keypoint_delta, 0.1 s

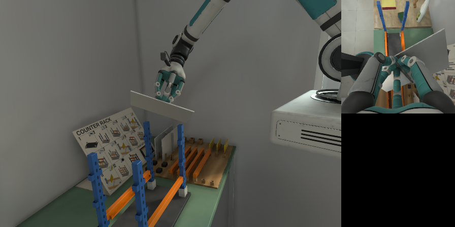R -34 157 770, -34 77 -55, -25 48 84, 14, tips 0 -15 145, 10 -1 146, 10 12 143, -11 9 144, -10 -3 146. Base. Camera 1368, -1 26 96, 100 5 0

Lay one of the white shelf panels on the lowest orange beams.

R464475428552543541548522516t500515491i467498475m483498493r519489487l528499480
